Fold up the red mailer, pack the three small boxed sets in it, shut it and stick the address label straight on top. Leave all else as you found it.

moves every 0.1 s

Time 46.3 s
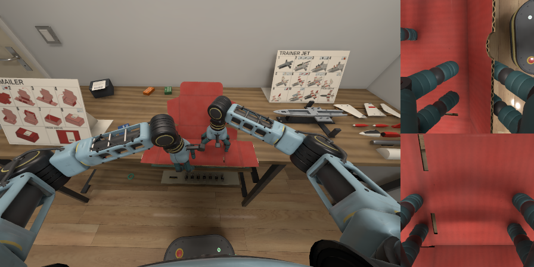C548 R518627343500600500400500504090t519447631i519554631m481554631r481447631e579578299 L489617319525596512493514401024t519525629i519485628m481484627r481524629e405575285 E496548

L496494533483497493500t500496501i500498502m500498502r500496501
Ri500501500m500499500r500501500 L497499539487497495500t500497500i500497502m500497502r500497500
Rt500502501 L498504541492498497500t500499500i500495502m500495502r500498500
L499507533496499499500t500501500i500495501r500497499
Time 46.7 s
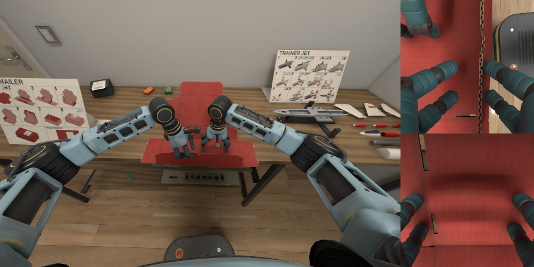C548 R518626343500600500400500504090t519447631i519554631m481554631r481447631e579578299 L488616328531595497496499400025t519524631i519483629m481482629r481527631e410574288 E496548

L500506520m500496501r500496499
Ri500501500m500499500 L500500498501499500500i500497501m500497501
Rt500502500 L500494479503500501500r500493499
Ri500500501 L500494466506502502500t500506501i500491501m500491501r500498500
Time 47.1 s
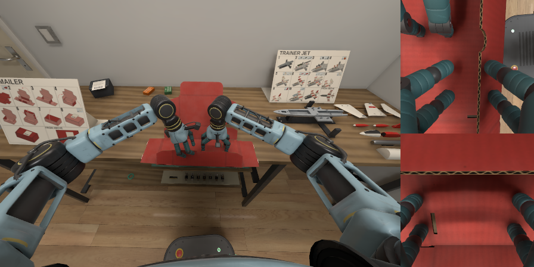C548 R518626343500600500400500504090t519447631i519554631m481554631r481447631e579578299 L488617332531595496497497400030t519525631i519478631m481478631r481530631e411574289 E496548

Rm500498500 L501498462509505503500t500508501i500489501m500489501r500503500
Ri500500501 L501500467512505505500t500507500i500490500m500490500r500505500
L501495474514503506500r500504500
L497476484512501505500r500502500
